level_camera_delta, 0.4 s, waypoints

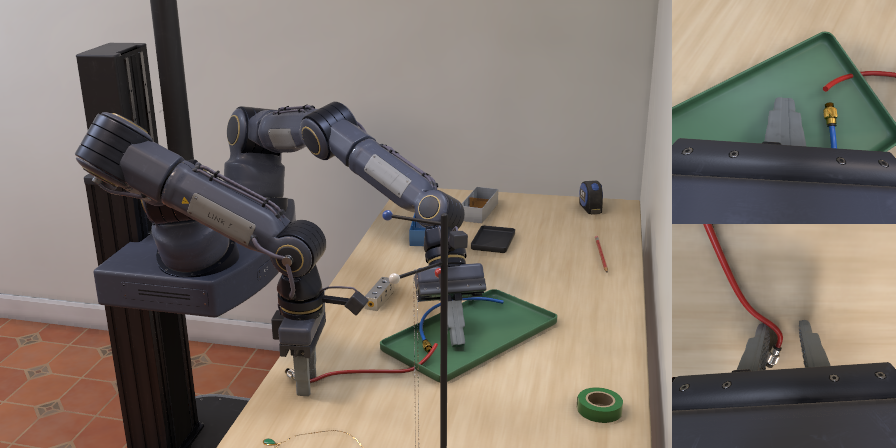R -77 722 1156, 0 100 0, -19 0 -98, 32. L 169 715 1254, 6 75 -66, -100 0 -9, 0. Camera 734, -2 37 93, 100 4 0

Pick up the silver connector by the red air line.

R501493500500500500501 L499514504503500501500
